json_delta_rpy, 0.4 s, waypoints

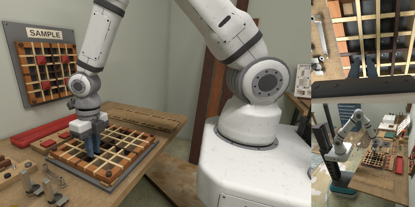R 503 118 45, 0 0 -100, -14 -99 0, 16. Base. Camera 163 481 361, 31 -90 -31, -94 -33 1

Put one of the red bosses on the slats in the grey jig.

{"arm": {"position": {"x": 80.3, "y": -1.8, "z": 23.8}, "grip": 0.47}}
